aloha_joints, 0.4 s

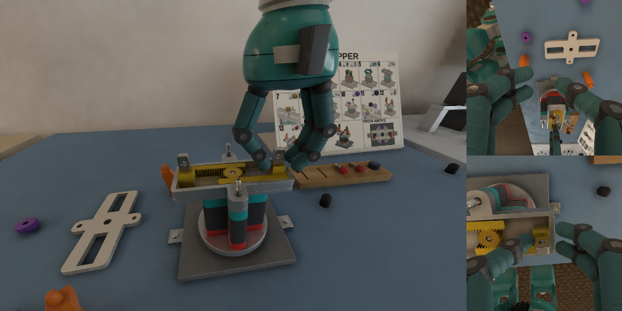R joints 84 50 -66 119 -94 96 -3, 371 -104 136, 0 -6 -100, -1 -100 6, 23, tips 0 -21 145, 12 20 147, -12 19 146. L joints 65 95 -43 129 -66 77 47, 339 251 223, 0 -31 -95, 100 -7 3, 23, tips 0 20 146, 12 -19 147, -12 -19 147. Torso joints 473. Base. Head -9 30. Camera 197 -15 249, 85 -14 -51, -16 -99 0
[1.139, 1.664, -0.751, 2.244, -1.151, 1.336, 0.816, 0.18, 0.000, 0.020, 0.146, 0.012, -0.019, 0.147, -0.012, -0.019, 0.147, 1.475, 0.866, -1.157, 2.083, -1.636, 1.677, -0.047, 0.18, 0.000, -0.021, 0.145, 0.012, 0.020, 0.147, -0.012, 0.019, 0.146, 0.473, 0.000, 0.000, 0.000, -0.162, 0.532]

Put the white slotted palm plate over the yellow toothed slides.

[1.140, 1.663, -0.751, 2.245, -1.151, 1.336, 0.817, 0.18, 0.000, 0.020, 0.146, 0.012, -0.020, 0.147, -0.012, -0.019, 0.147, 1.489, 0.876, -1.132, 2.089, -1.607, 1.681, -0.047, 0.18, 0.000, -0.020, 0.145, 0.012, 0.020, 0.146, -0.012, 0.019, 0.146, 0.473, 0.000, 0.000, 0.000, -0.160, 0.532]
